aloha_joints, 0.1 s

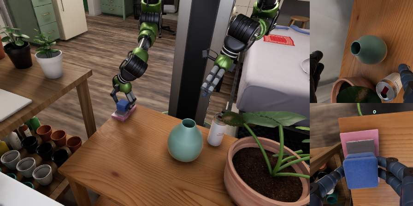R joints -14 -20 100 -39 -93 -72, 310 -236 668, 0 -1 -100, 4 100 -1, 45, tips 0 -31 145, 12 31 146, -12 31 146. L joints -12 -35 140 14 -100 9, 327 126 867, 66 -25 -71, -75 -9 -66, 126, tips 0 75 145, 12 -74 147, -12 -74 147. Torso joints 609. Camera 959 180 1265, -74 -29 -61, -39 92 4
[-0.208, -0.616, 2.439, 0.249, -1.737, 0.163, 1.00, 0.000, 0.075, 0.145, 0.012, -0.074, 0.147, -0.012, -0.074, 0.147, -0.239, -0.348, 1.752, -0.674, -1.617, -1.253, 0.35, 0.000, -0.031, 0.145, 0.012, 0.031, 0.146, -0.012, 0.031, 0.146, 0.609]

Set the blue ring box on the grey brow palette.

[-0.208, -0.616, 2.439, 0.249, -1.737, 0.163, 1.00, 0.000, 0.075, 0.145, 0.012, -0.074, 0.147, -0.012, -0.074, 0.147, -0.238, -0.351, 1.757, -0.674, -1.618, -1.254, 0.25, 0.000, -0.031, 0.145, 0.012, 0.031, 0.146, -0.012, 0.031, 0.146, 0.609]
